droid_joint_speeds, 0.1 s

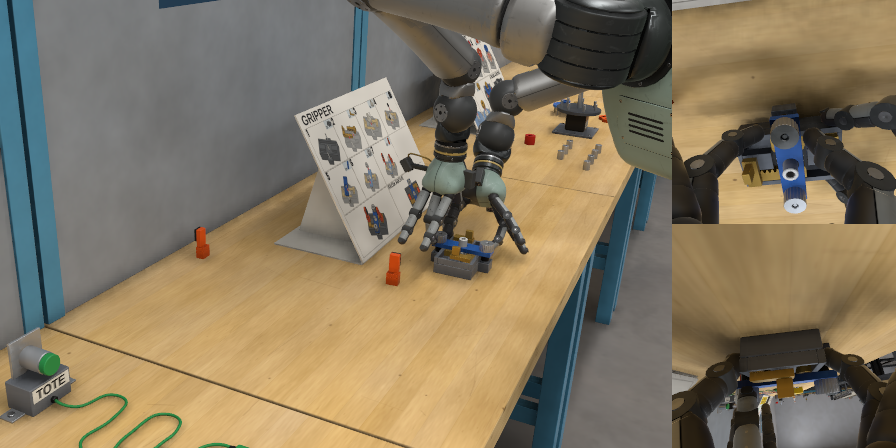R joints 76 12 -107 67 -53 36 -67, 469 59 29, -45 52 -73, -79 -61 5, 66, tips 0 -44 145, 23 99 132, 0 40 146, -23 98 133. L joints 101 23 -127 108 -57 -1 -74, 472 129 59, 1 1 -100, 42 -91 -1, 34, tips 0 26 145, 23 -101 130, 0 -25 147, -23 -101 130. Torso joints 829. Base. Camera -632 969 619, 81 -45 -37, -47 -88 4

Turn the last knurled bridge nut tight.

[0.00, 0.00, 0.00, 0.00, 0.00, 0.00, 0.00, 0.60, 0.000, 0.025, -0.005, 0.000, -0.017, 0.014, 0.000, -0.017, -0.006, 0.000, -0.020, 0.016, 0.00, 0.00, 0.00, 0.00, 0.00, 0.00, 0.00, 0.73, 0.000, 0.000, 0.000, 0.000, 0.000, 0.000, 0.000, 0.000, 0.000, 0.000, 0.000, 0.000, 0.000, 0.000, 0.000, 0.00]
